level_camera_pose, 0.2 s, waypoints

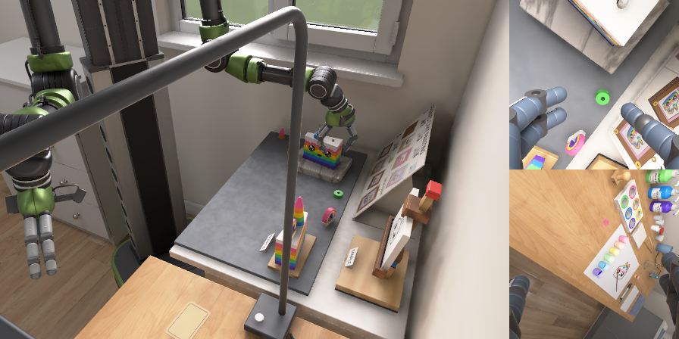R -377 535 442, 19 76 -63, 43 -64 -64, 126, tips 0 -75 146, 12 74 147, -12 74 147. L 263 663 1027, -2 100 -1, 100 2 1, 53, tips 0 36 145, 12 -35 147, -12 -35 146. Base. Camera 835, 0 59 81, 100 0 0
R406634360519576437543436436126t500500500i500500500m500500500 L566666507498600499600502501053t500500500i500500500m500500500 B500500500

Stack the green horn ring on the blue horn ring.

R405635358520576438542436435126 L565665505498600500600502501054 B519466500
